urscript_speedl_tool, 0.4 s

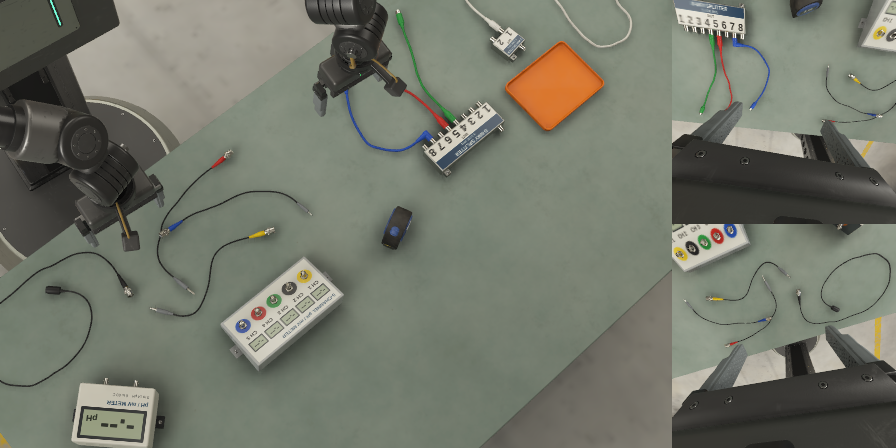R -242 1488 495, 0 100 0, -82 0 -57, 110. L 119 1491 734, 0 100 0, -82 0 -57, 110. Camera 1748, 6 95 31, 100 -6 0

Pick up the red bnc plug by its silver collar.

speedl(in_tool([-0.001, 0.002, 0.101, 0.00, 0.00, 0.00]), a=5) # right
rq_move(0) # right
speedl(in_tool([-0.001, 0.002, 0.102, 0.00, 0.00, 0.00]), a=5) # left
rq_move(0) # left
